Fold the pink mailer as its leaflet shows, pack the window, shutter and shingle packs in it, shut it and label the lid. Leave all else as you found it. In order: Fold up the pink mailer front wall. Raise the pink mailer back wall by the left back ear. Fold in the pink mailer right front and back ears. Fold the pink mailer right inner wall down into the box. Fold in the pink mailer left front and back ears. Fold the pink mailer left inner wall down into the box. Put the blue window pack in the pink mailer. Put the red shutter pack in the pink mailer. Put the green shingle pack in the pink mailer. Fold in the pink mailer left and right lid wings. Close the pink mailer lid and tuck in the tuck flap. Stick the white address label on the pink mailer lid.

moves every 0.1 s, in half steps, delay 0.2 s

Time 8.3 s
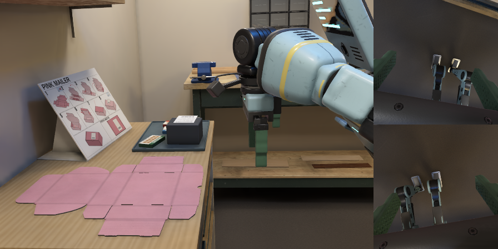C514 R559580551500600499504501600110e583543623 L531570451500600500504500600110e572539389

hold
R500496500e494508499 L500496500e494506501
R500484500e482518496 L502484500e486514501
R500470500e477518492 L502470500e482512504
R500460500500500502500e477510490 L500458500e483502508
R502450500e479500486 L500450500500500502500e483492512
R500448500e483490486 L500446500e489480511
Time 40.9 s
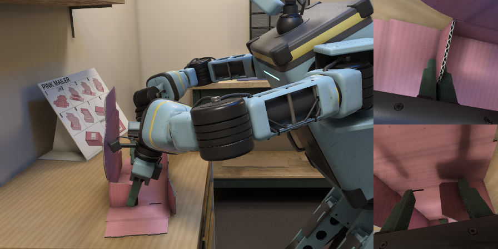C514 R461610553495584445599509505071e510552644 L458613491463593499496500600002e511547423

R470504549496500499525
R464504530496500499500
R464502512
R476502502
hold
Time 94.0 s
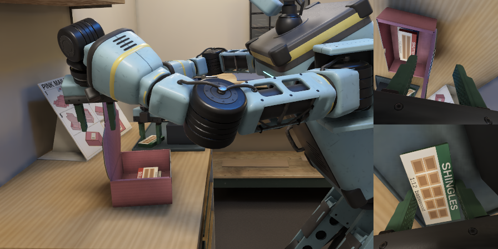C514 R460614619500600499593500463055e524544659 L445560480499593538400501497054e508541426

R500440500
R502424499
R500414500
R502420499
R500450500
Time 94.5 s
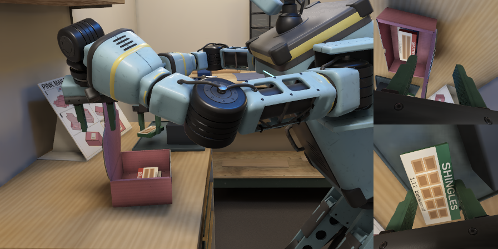C514 R460602619500600499593500463054e525539660 L445560480499593538400501497054e508541426

R500482500
hold
hold
R507498448500492500500
R514494395500484500500e460488467
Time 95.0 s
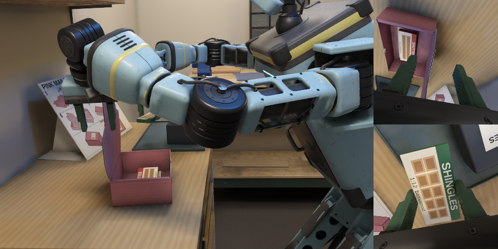C514 R460591619500600499593500462054e525536660 L445560480499593538400501497054e508541426

R515492370502480499500
R516492372500482500500
R516496374500482500500
R514496374500482500500
R510498373500484500500e445490424
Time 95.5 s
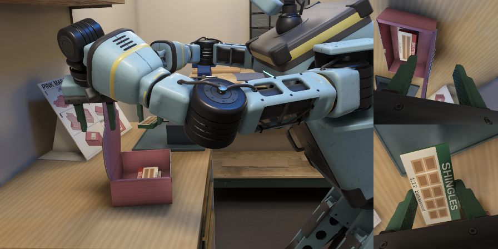C514 R463589591500600500597500476054e515534651 L445560479499593538400501497054e508541426

R508500372498486501500
R506502372498486501500
R506502374500486500500
R506502374500486500500
R508502372500486500500
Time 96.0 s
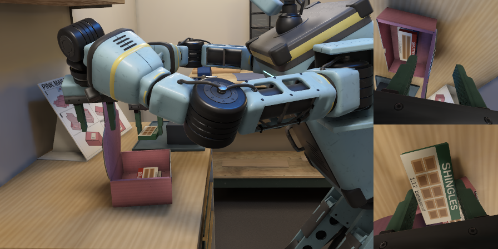C514 R466589556500600500600500490054e500533629 L445560480499593538400501497054e508541426

R508504372498486501500
R505512379498486501500e485502390
R497546412498490501500
R491578451501494502500
R491580480
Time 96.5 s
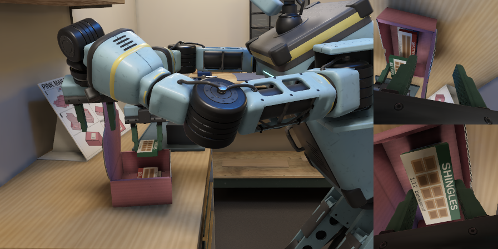C514 R468591523501600500600499503054e492534599 L445560480499593538400501497054e508541426

R493558496498500501514
R496530501498500501500
hold
hold
hold
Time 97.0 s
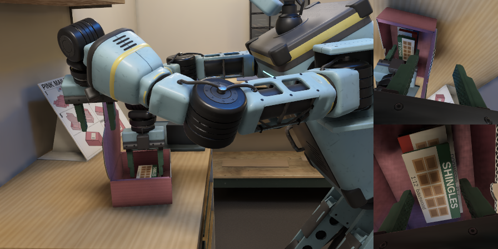C514 R466606519500600500600500505068e492542592 L445560480499593538400501497054e508541426

hold
R505448503
R509398510496500499497
R502390539484500500500
R493418574470500497497
R480436596460500496500
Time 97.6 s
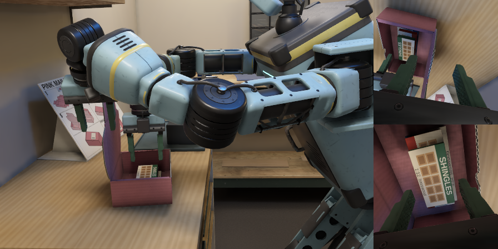C514 R467593520500600497600500505065e492537594 L445560479499593538400501497054e508541426

R476444604456500497496
R476446604454500498500
R476444604454500498497e560520625
R471448603455498495500
R459456596458498497500
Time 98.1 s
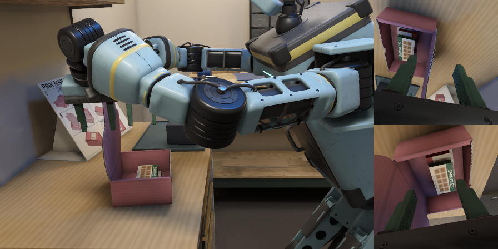C514 R461576546502591460600500505055e500538630 L445560480499593538400501497054e508541426

R428486564468500498500
R407514531481500499500
R433520505
R475508498
hold
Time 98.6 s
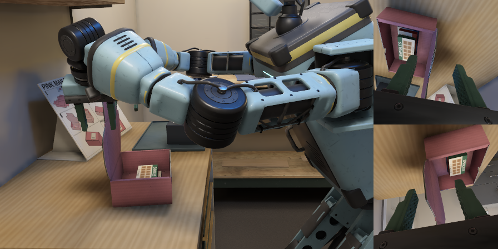C514 R444571564504576435600500505055e506544640 L445560480499593538400501497054e508541426

R502500499
R498508494500500500481 L501506504500500500481
R496534468 L504540515498498501500
R495560443500502500470 L511572526498498501469
R497560443 L509572527500498500500
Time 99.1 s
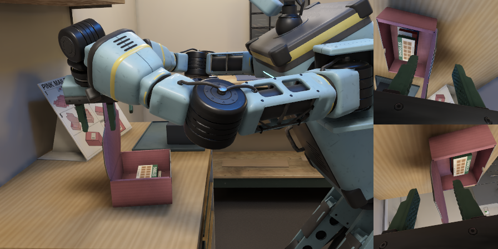C514 R443574562504576435600500505036e505545638 L446563481499593537400500496037e509543426

R498542461500500500478 L501548518500498500478
R500520484 L499522511
L501508504
hold
R502504499499504498500 L501504504500498500500
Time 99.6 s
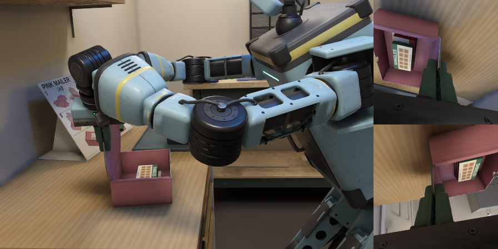C514 R443583553503576435600500505002e503550634 L447574485498593537400500495002e509549426

R508506498499524498500 L505504505500478500500
R514506496501546498500e529492546 L512504505500456500500
R517506495502556499500e529486546 L515504509501446502500
R517506495502558499500e525482539 L515504509501444502500
R517508493501558498500e517480526 L513504511500442500500
